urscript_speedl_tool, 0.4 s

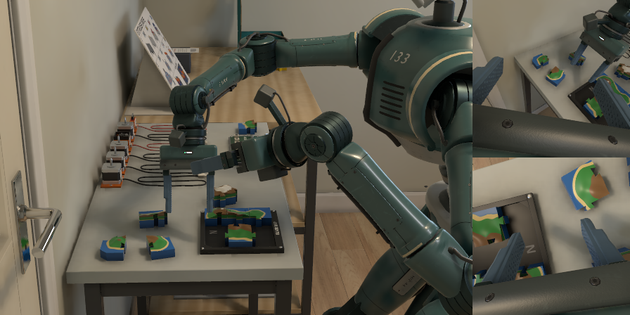R -91 599 1311, 1 94 -35, -100 0 -3, 69. L -19 427 1115, -72 40 57, 65 10 76, 110. Base. Camera 673, 0 35 94, 100 0 0

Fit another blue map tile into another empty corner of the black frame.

speedl(in_tool([0.067, 0.138, 0.025, -0.65, 0.33, 1.34]), a=5) # right
rq_move(94) # right
speedl(in_tool([0.000, 0.000, 0.000, 0.00, 0.00, 0.00]), a=5) # left
rq_move(0) # left
set_base([0.000, 0.000, 0.000])
